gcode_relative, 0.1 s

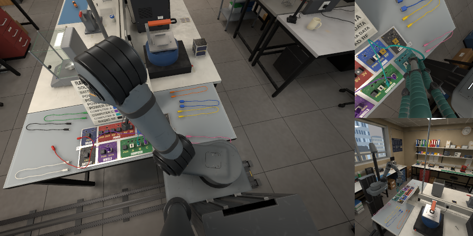R 346 210 1090, 10 -43 -90, 14 -89 44, 22. Base. Camera 3 158 1706, 46 -8 -89, -17 -98 0

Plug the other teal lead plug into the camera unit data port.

G91 G1 X-16.7 Y4.1 Z-17.5 A-1.8 B-0.8 C-2.2 S16.1
